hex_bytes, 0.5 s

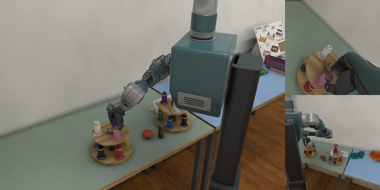R -119 693 944, 0 100 -1, -69 1 73, 20, tips 15 23 125, 15 72 126, 6 43 76, -10 40 66, -21 39 59. Base. Camera 885, 0 50 87, 100 1 0

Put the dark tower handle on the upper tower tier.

8008008008008008000007FE68E7DD86494E7D8808B10A17800800800800800800800800800
